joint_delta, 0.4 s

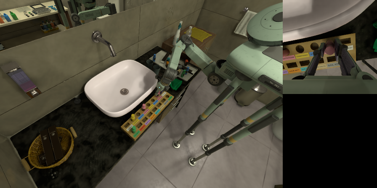R joints -3 108 -86 122 -83 91 123, 439 369 79, 21 1 -98, 4 -100 0, 27. Torso joints 617. Base. Camera 38 905 864, 46 -42 -78, -60 -80 7

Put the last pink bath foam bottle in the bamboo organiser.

R498492484505485490506495 B500500500
